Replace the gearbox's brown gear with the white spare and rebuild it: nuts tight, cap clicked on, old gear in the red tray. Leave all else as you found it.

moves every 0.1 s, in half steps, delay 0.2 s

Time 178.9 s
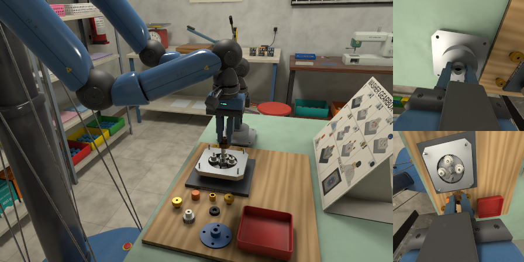C526 R518593415500600500596500471016e440550406 L537620497500600500466500406034e459547502

R529538403
R531540403
R529542403
R530544405
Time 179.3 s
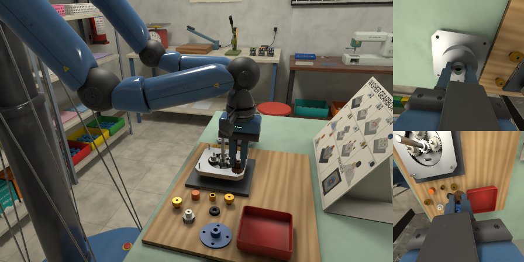C526 R525601394499600500596501471016e444547398 L537620497500600500466500406034e459547502

R526542415
R522536430
R514528453
R508520473
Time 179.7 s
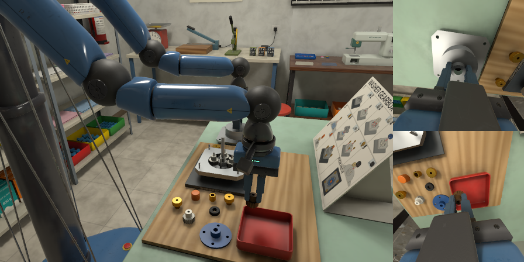C526 R531610375499600500596501471016e452541389 L537620497500600500466500406034e459547502

R503510490
R500502498
hold
hold
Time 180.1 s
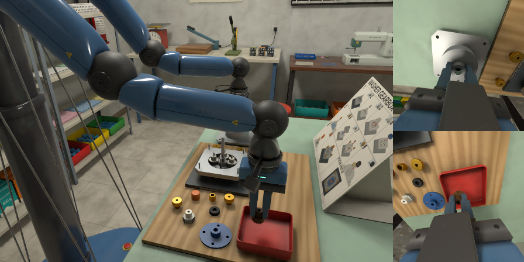C526 R533614369500600500596500471016e456536386 L537620497500600500466500406034e459547502

R498512500500500496500
R498528500499500492500
R498542500
R498544500
R500530500
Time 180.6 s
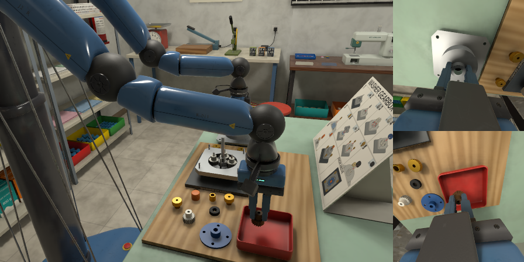C526 R533617369503600499596497471016e455537386 L537620497500600500466500406034e459547502

R500514500500500498515
hold
hold
hold
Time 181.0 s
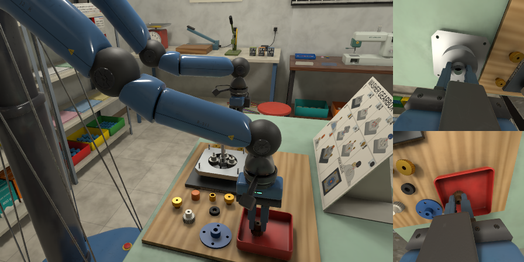C526 R533625369504600499596496471016e458535385 L537620497500600500466500406034e459547502

hold
hold
hold
hold
